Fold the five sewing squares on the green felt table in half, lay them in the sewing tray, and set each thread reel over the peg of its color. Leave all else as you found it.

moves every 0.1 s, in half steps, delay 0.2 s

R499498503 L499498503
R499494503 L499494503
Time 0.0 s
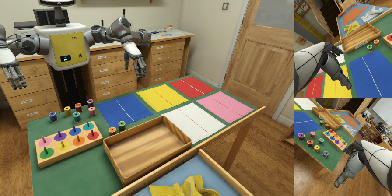C533 R352595422500600500567500426104t509490633i525612635m507613635r489613631e254576432 L482592450500600500433500574104t509510633i525388635m506387635r489387631e495573548

R499482503e502482499 L499482503e499484498
R499466503e502466499 L499466503e499470498
R498450504e502452499 L501450504e499458498
R499444506e502448499 L501444504e499452496
R499446503e502448499 L499446503e498452497
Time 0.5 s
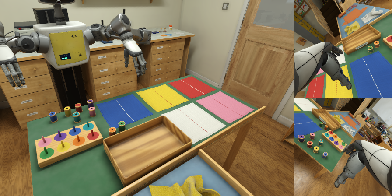C533 R352590422500600500567500426104t509490633i525612635m507613635r489613631e255572432 L482587450500600500433500574104t509510633i525388635m506387635r489387631e495570548

R501456502e502456499 L499456503e499460496
R499460503e502460499 L499462503e499464498
R499462503e502462499 L501462502e499464498
R499462503e502462499 L501462504e499464498
R499462503e502462499 L501462504e499464498
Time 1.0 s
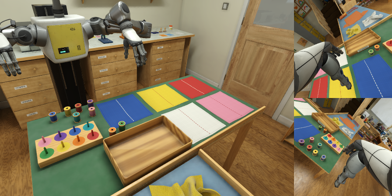C533 R352577422500600500567500426104t509490633i525612635m507613635r489613631e255558432 L482574450500600500433500574104t509510633i525388635m506387635r489387631e495556548

R499464503e500464500 L499464503e502466499
R499474503e500470500 L499474503e500472500
L499488503
hold
hold
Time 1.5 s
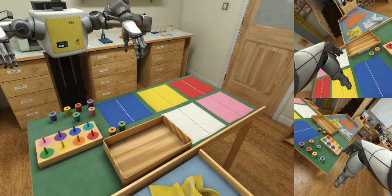C533 R352570422500600500567500426104t509490633i525612635m507613635r489613631e255551432 L482567450500600500433500574104t509510633i525388635m506387635r489387631e495549548

hold
hold
B501501500
B504505498
B510512496
B518520494
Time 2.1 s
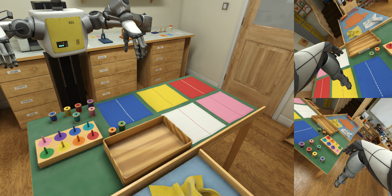C533 R352570422500600500567500426104t509490633i525612635m507613635r489613631e255551432 L482567450500600500433500574104t509510633i525388635m506387635r489387631e495548548

B525528492
B530534490
B535540488
B539545486
B543548485
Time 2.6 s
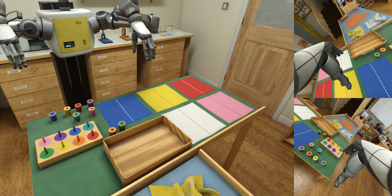C533 R366570422500600500565500424104t509490633i525612635m507613635r489613631e272550436 L498567447500600500435500576104t509510633i525388635m506387635r489387631e516549543

B545551484
B547553484
B547553484
B546551484
R498498504 B544549484
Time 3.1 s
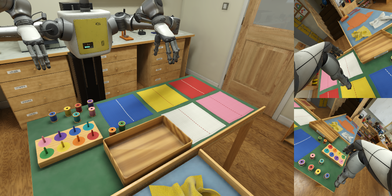C533 R390570421500600500561500421104t509490633i525612635m507613635r489613631e294551439 L523567439500600500439500579104t509510633i525388635m506387635r489387631e543549536

B541546486
B537542487
B532536489
B526530491
B519523493
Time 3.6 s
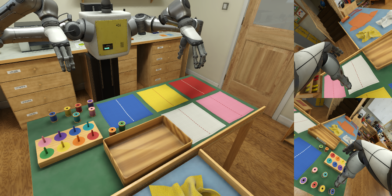C533 R417570419500600500557500418104t509490633i525612635m507613635r489613631e321551442 L550567430500600500443500582104t509510633i525388635m506387635r489387631e575548525

B513515495
B506507498
hold
hold
hold
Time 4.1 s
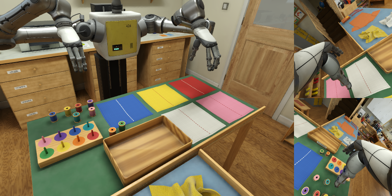C533 R428570418500600500555500416104t509490633i525612635m507613635r489613631e332551443 L561567426500600500445500584104t509510633i525388635m506387635r489387631e588548520

hold
hold
hold
hold
hold
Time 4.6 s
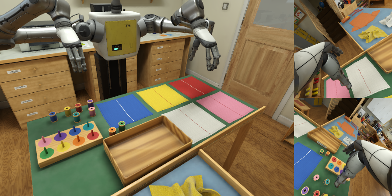C533 R427570418500600500555500416104t509490633i525612635m507613635r489613631e332551443 L560567426500600500445500584104t509510633i525388635m506387635r489387631e588548520

Le503476508
Le504450514
Le504432521
Le501424523
Le497428521
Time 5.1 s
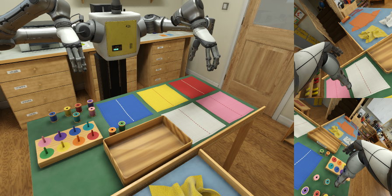C533 R427570418500600500555500416104t509490633i525612635m507613635r489613631e332551443 L560567425500600501445500584104t509510633i525388635m506387635r489387631e589539523

R502500503500502500500t500503501i500497501m500497500r500497500 L498500504498502501500t500497501i500503501m500503500r500503500e494444513
R507504507500506500500t501506501i500494501m500493500r500493500 L489506502498506501500t501494501i500507501m500507500r500507500e497474507
R514510514500510500500t501509500i500491500m500491500r500491500 L478512503500510500500t501491500i500509500m500510500r500510500e500500500
R521516520500516500500t502510500i500490500m500490500r500490500 L464518504500516500500t502490500i500510499m500510500r500510500
R524522525500522500500t502509500i500491499m500489500r500490500 L453526505500522500500t502491499i500509499m500510500r500510500
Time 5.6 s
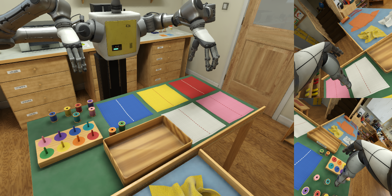C533 R428571418500600500552500415096t509495634i525607636m506608635r489608631e333547443 L559568425500600500447500585096t509505634i525394636m506392635r489392631e588528526

R526526528499526498500t502509500i500491500m500489500r500489500 L445530503498526501500t502491500i500510500m500510500r500510500
R529530529499528498500t502510500i500490500m500489500r500489500 L440534504498528501500t502490500i500510500m500511500r500511500
R532532529500530500500t502510500i500495500m500495500r500495500 L437536503500530500500t501495500i500506500m500505500r500505500
R533532528500528500500t501504500i500496500m500495500r500495500 L436536502501530502500t501496500i500505500m500505500r500505500
R534530530500528500500t501503500i500496500e595530427 L437534503501530502500t500501500i500501500m500501500r500503500
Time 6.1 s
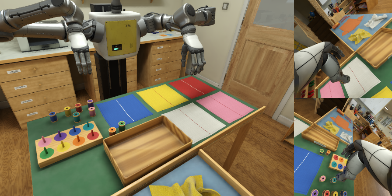C533 R435578425500600500533500405065t512510634i525591636m506591635r489591631e344544432 L545576426501600500467500594064t512490634i525409635m506409635r489409631e588534523

R534530533500528500500t500507500i500495500m500497500e599516436 L438532505498528501500t500491500i500506500m500503500r500503500
R534530533499528503500t500499500i500499500m500499500e603506441 L438532505498528501500t500499500i500501500m500501500r500501500
R534530533499528503500t500503500i500497500m500498500e602482451 L438536505499528503500t500499500i500501500
R534530530500528500500t500498500i500501500m500499500e597458464 L437536503501530502500t500501500m500501500
R533530531500528500500e594446471 L438534505500530500500
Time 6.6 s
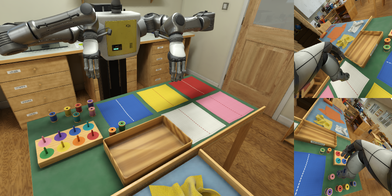C533 R443586431501600500509500400054t513517634i525586636m506587635r489588631e364548419 L530584426501600500490500600054t513484634i525415635m506412635r489412631e586538519

R531530532501530502500i500501500m500501500e602450476 L437534503498530501500
R530530531501530502500e604458483 L437534503498528501500
R530532531500528500500e597472486 L442534503498528501500
R526532531500528500500e592486489 L445534503498528501500
R518532531500530500500e585498494 L451534502501528502500
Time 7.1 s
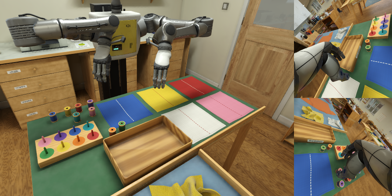C533 R451595438500600500483500402055t513515634i525587636m506587635r489588631e390536411 L513594426501600500517500598056t513485634i525414635m506413635r489412631e583545513

R512534533500530500500e577504497 L456536503501530502500
R509536532500528500500e569506499 L462538501498530501500
R508538533501528502500e566508502 L465538502498528501500
R506538534501528502500e563508504 L467536501500528500500
R503536534502528499500e556508508 L467536501500528500500
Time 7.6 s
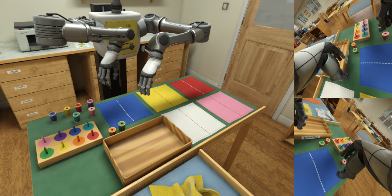C533 R456604446500600499457500409055t513515634i525587636m506587635r489588631e413535410 L501604426500600500543500590056t513485634i525414635m506413635r489412631e579551507

R503536534502530499500e550506507 L467538501498528501500
R503536534500530500500e555506511 L465538502498530501500
R503538534500528500500e554506512 L467536501500530500500
R505538533501528502500e548506511 L466536499500528500500
R504538531503528501500e543508514 L464538500500528500500
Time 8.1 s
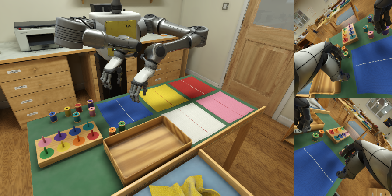C533 R457614454500600499435500424055t513515634i525587636m506587635r489588631e429537412 L492614426500600500565500576056t513485634i525414635m506413635r489412631e575556503

R503544529502526499500e539508512 L467544501498526501500
R502556528502524499500e536526510 L472556502498524501500
R502562521500518500500e528544506 L481564501500518500500e476528482
R501560512 L488562501e480514484
R499552506502502499500 L494552502500502500500e489500491
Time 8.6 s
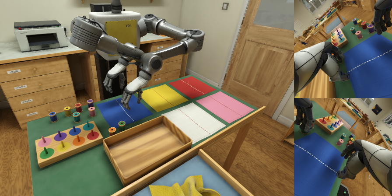C533 R458627462500600500418500442055t513515634i525587636m506587635r489588631e442540416 L484626425500600500582500557056t513485634i525414635m506413635r489412631e569561497

R499538503 L498538504e490502492
R499524503500500500500 L499522503e496500498
Le495502496
hold
hold
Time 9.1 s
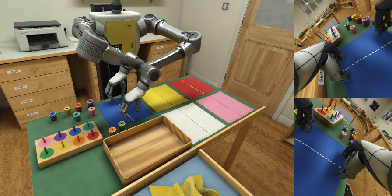C533 R458639463500600500416500446055t513515634i525587636m506587635r489588631e445550416 L482639425500600500584500554056t513485634i525414635m506413635r489412631e565562495

hold
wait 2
R499498503 L501498504
hold
hold
R499498503
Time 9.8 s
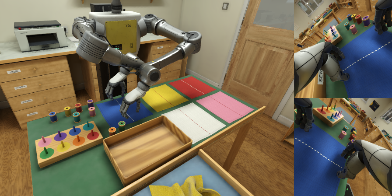C533 R458639463500600500416500446055t513515634i525587636m506587635r489588631e445550416 L482639425500600500584500554056t513485634i525414635m506413635r489412631e565562495

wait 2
R501500502 L499500503
R501504502 L499502503
R498508501 L498506501e494498494
R498510501 L498510501e494492494
R498512501500502500500 L498512501e494496494
R500512500 L499512503
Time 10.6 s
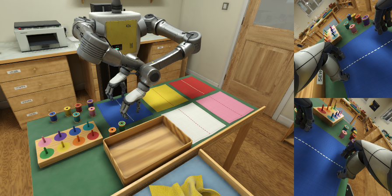C533 R458641463500600500416500446055t513515634i525587636m506587635r489588631e445551416 L482641425500600500584500554056t513485634i525414635m506413635r489412631e565562494

R500510500 L499510503e495502496
L499506503e494494494
R499502503 Le494494494
L499500503
hold
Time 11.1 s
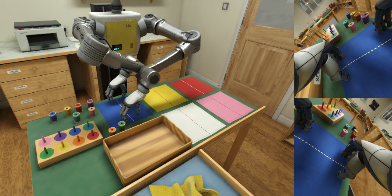C533 R458643463500600500416500446055t513515634i525587636m506587635r489588631e445553416 L482643425500600500584500554056t513485634i525414635m506413635r489412631e564561493

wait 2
R498500501 L499500503
R500502500 L499502503
R501504502 L499504503
R499504503
R499504503 L499502503
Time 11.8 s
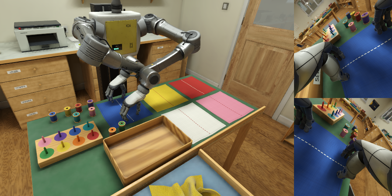C533 R458644463500600500416500446055t513515634i525587636m506587635r489588631e445553416 L482644425500600500584500554056t513485634i525414635m506413635r489412631e564561493

R499502503
R499502503 L498502501
hold
L499502503
hold
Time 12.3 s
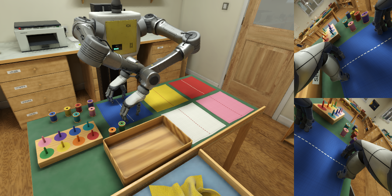C533 R458645463500600500416500446055t513515634i525587636m506587635r489588631e446554416 L482645425500600500584500554056t513485634i525414635m506413635r489412631e564562493

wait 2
R498500501
L499502503
R499500503
R501500502 L499502503
R501502502
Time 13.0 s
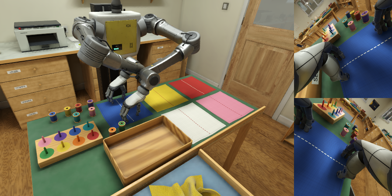C533 R458645463500600500416500446055t513515634i525587636m506587635r489588631e446555416 L482645425500600500584500554056t513485634i525414635m506413635r489412631e564562493

Li500499500
Rm500499500 L501504502500500500500
hold
R498502501
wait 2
R501504502 Li500499501
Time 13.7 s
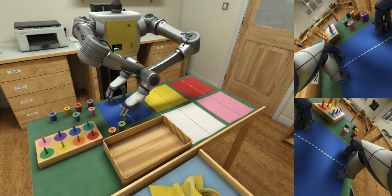C533 R458645463500600500416500446056t513515634i525586636m506587635r489588631e446555416 L482645425499600499584501554055t513485634i525414635m506413635r489412631e564563494

hold
R499502503
Li500498500
hold
Rm500499501
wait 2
Rt500503500i500497500m500497500r500497500 Lt501497500i500503500m500503500r500503500
Rt501505500i500495500m500495500r500495500 Lt501495500i500505500m500505500r500505500
Ri500495500r500495500 Lr500505500
R501502502i500495500m500495500r500495500 Lt501496500i500505500m500505500r500505500
Rt501504500i500494500m500495500r500495500 Lt501496500i500505500m500505500r500505500
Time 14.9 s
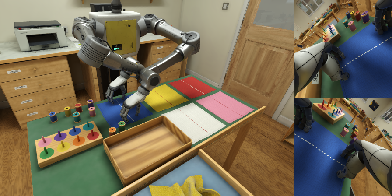C533 R458645463499600500416499446051t513517634i525584636m507585635r489584631e446555416 L482645425499600499584501554051t513482634i525415636m506416635r489416631e564563494

Rt501504500i500494500m500495500r500495500 Li500506500m500505500r500505500
Rt501504500i500494500m500495500r500495500 Lt501496500m500505500r500505500
R501502502t501504500i500493500m500495500r500495500 L501504504i500501499m500505500r500505500
Rt501504500i500493499m500495500r500495500 Lt501497500m500505500r500505500
Rt501504500i500497499m500495500r500495500 Lt501497500m500505500r500505500
